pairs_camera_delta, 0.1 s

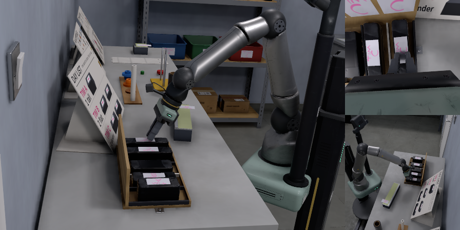R -73 69 1465, -50 83 24, -18 -37 91, 13. Base. Camera 1472, 8 -93 -37

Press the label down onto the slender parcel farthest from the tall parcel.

position x=+0 y=+3 z=+2 rotation rx=+0.1 ry=+0.2 rz=-0.3 | base forward=+0 left=+0 turn_left=+0.0
